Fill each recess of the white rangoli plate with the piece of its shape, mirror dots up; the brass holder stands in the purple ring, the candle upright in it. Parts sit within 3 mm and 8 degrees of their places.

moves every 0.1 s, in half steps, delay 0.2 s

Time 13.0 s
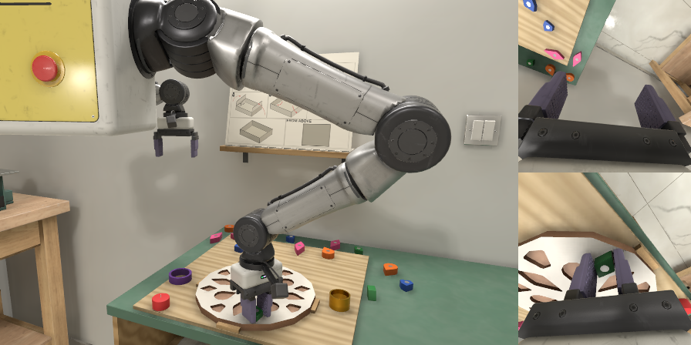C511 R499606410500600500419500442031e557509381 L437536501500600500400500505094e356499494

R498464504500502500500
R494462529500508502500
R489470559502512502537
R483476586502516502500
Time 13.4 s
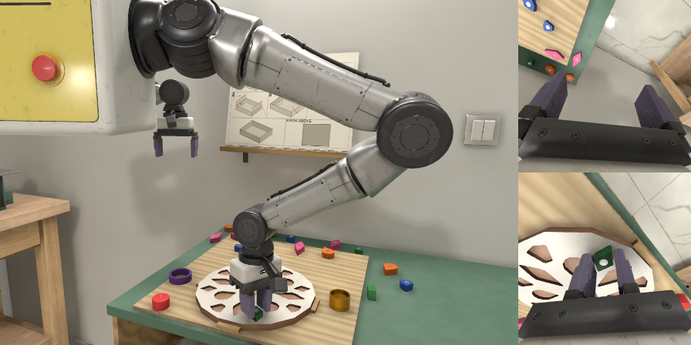C511 R499602410500600500419500442028e558507382 L437536501500600500400500505094e356499494

R481480598502520502500
R479484606504520502500
R477488608504520502500
R477490606504520502500
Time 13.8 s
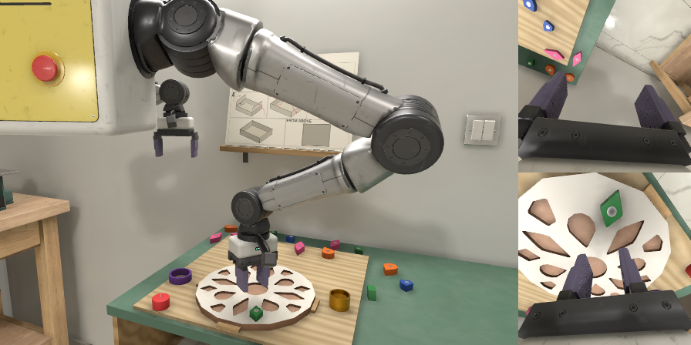C511 R496597424499600501413500450039e557512386 L437536501500600500400500505094e356499494

R479492606504522502500
R479494606504522502500
R479496608504520500500
R479498608504520500500
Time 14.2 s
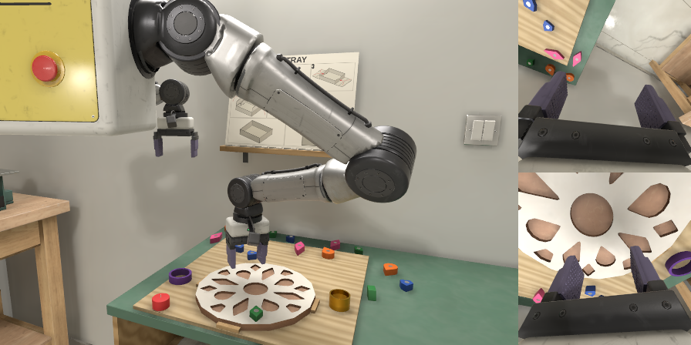C511 R492594447498600504407500464065e550525394 L437536501500600500400500505094e356499494

R479498606504520502500
R479498606504520502500
R479500606504520500500
R479502606504522500500
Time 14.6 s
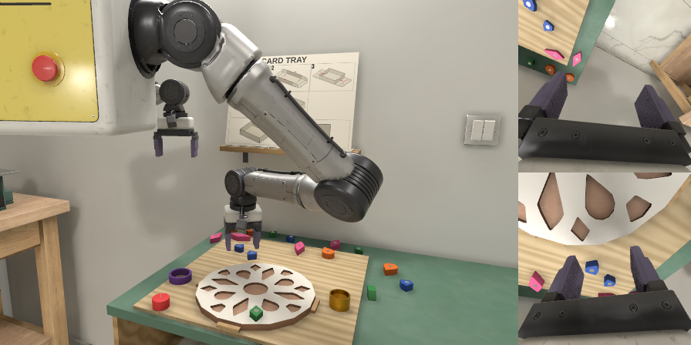C511 R487593473498600507402500481065e540538406 L437536501500600500400500505094e356499494

R479502606504522500500
R479504606506520499500
R479504606506520499500
R481506606504520500500
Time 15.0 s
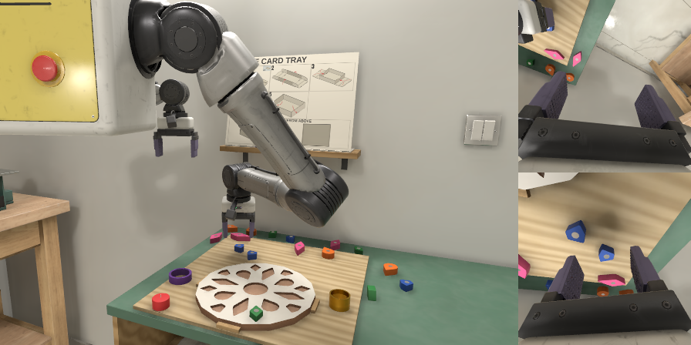C511 R483594496499600510400500497065e527545422 L437536501500600500400500505094e356499494

R481508606504520500500
R481510606506520497500
R481514604506522497500
R481518604506522499500
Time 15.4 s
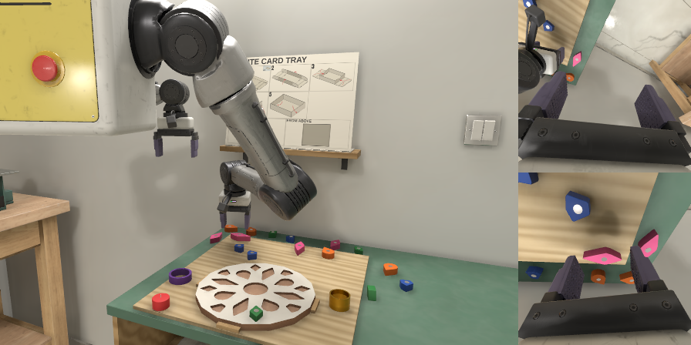C511 R480595516501599512400500510065e514546439 L437536501500600500400500505094e356499494

R481518600506520499500
R486520588504516498500
R488522571504514498500
R492520551504512498500
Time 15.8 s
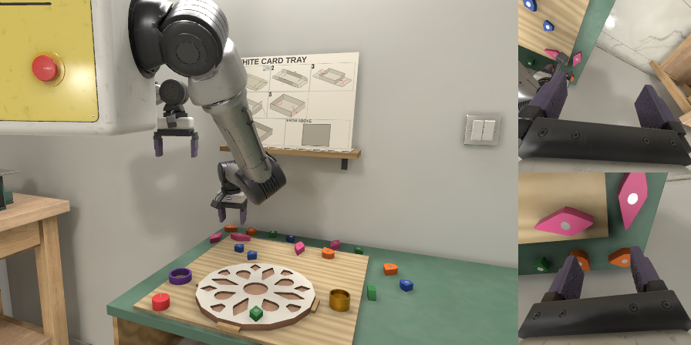C511 R475598541504599515404500527065e498542457 L437536501500600500400500505094e356499494

R495518535502508500500
R500512518502504500500
hold
hold
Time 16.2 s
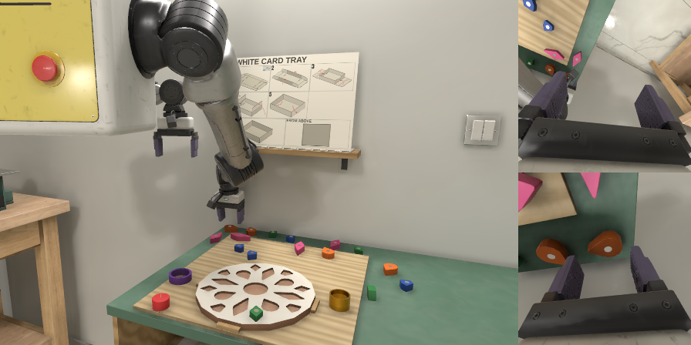C511 R473603553506599515406500535065e485534469 L437536501500600500400500505094e356499494

hold
hold
hold
R502512498500496500500
R502522496500494498500
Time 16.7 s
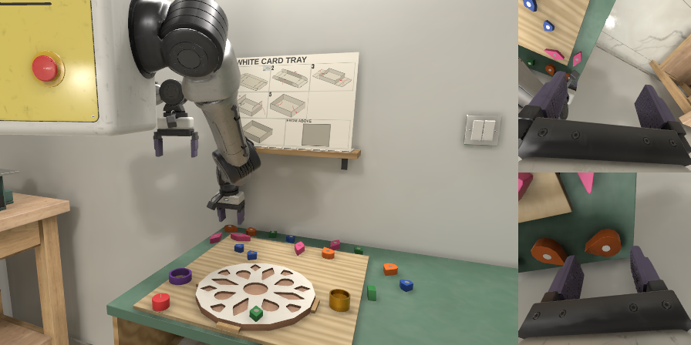C511 R473603554506598516407500535065e484533469 L437536501500600500400500505094e356499494

R502524496
R500522500
R500516502
R498508502
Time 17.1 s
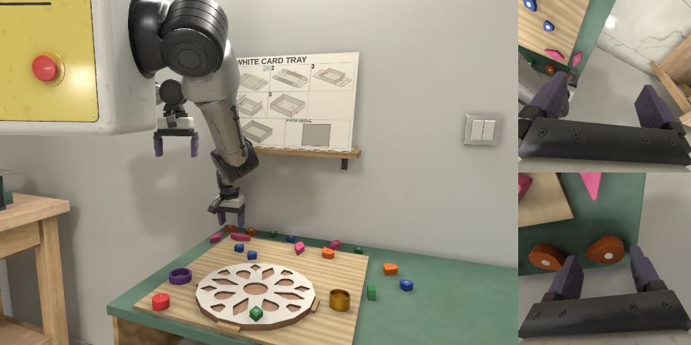C511 R473607553506598516406501533065e483533470 L437536501500600500400500505094e356499494

hold
hold
R500500500500500500460
R500500500500500500460
